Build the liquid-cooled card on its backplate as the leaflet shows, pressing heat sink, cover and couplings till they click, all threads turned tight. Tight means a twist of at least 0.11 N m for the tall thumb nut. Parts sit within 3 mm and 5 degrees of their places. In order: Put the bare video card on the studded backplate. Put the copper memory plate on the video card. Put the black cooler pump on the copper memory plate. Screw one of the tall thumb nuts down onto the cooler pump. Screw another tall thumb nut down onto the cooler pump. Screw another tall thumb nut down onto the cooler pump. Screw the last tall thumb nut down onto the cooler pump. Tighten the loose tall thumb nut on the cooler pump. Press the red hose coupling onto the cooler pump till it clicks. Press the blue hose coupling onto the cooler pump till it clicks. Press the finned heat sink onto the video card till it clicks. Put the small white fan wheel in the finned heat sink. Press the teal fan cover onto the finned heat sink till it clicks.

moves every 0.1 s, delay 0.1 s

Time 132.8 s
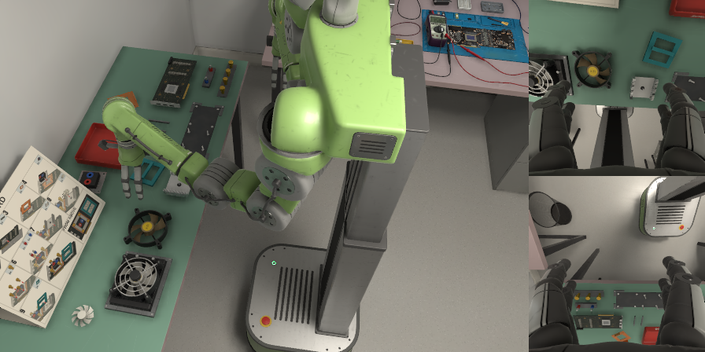C556 R512770543500600500486500401126t518426647i518574647m482574647r482426647e525727469 L407777440500600500514500599126t518574647i518426647m482426647r482574647e471730399

R501499499 L501499499
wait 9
B501497500
B504491499
B509482499
B513473498
B516464497
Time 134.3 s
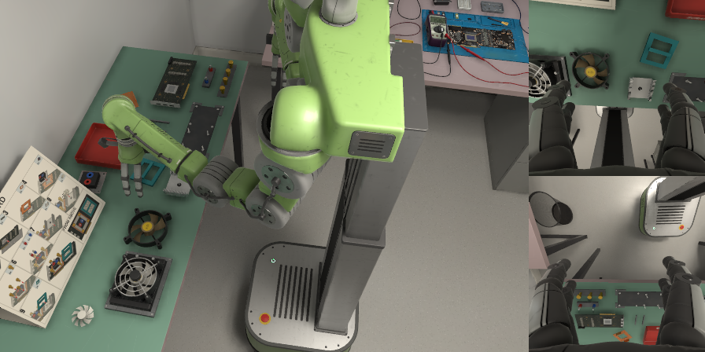C556 R511769545500600500486500401126t518426647i518574647m482574647r482426647e524727474 L406776443500600500514500599126t518574647i518426647m482426647r482574647e469730403

B520457497
B522452497
B524447496
B525445496
B526444496
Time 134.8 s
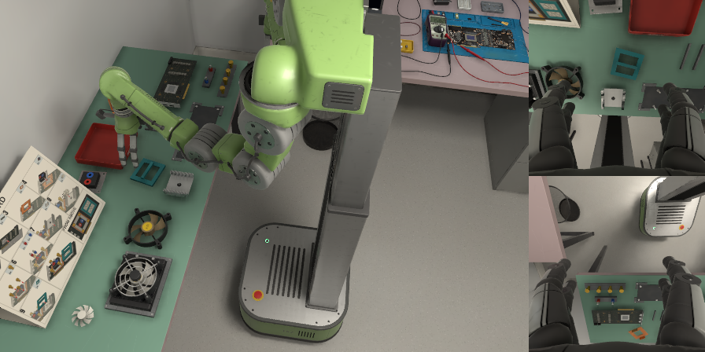C556 R505770572500600500485500401126t518426647i518574647m482574647r482426647e517727499 L399777472500600500515500599126t518574647i518426647m482426647r482574647e461730430

B526444496
B525446496
B523449496
B521454496
B518460497
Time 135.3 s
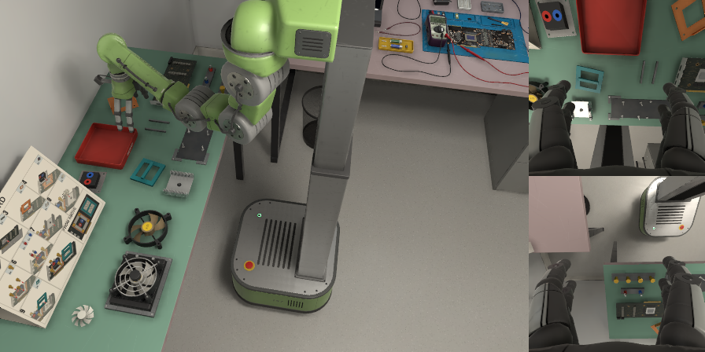C556 R497770605500600500483500401126t518426647i518574647m482574647r482426647e509727531 L390777506500600500517500599126t518574647i518426647m482426647r482574647e452730463

B515468498
B511476498
B507485499
B503493500
hold
